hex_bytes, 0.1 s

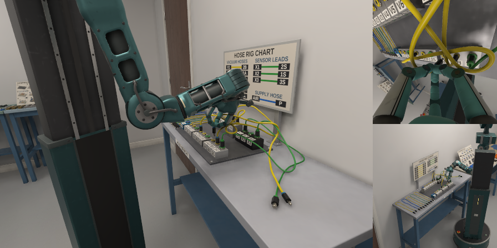R 104 230 722, -27 84 47, -42 33 -84, 0, tips 0 -10 153, 3 2 150, -9 5 151. Base. Camera 1230, -2 30 95, 100 6 0

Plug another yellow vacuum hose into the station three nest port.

8017FD80D800800800FFF8007F380780D80D8097F1808809800800800
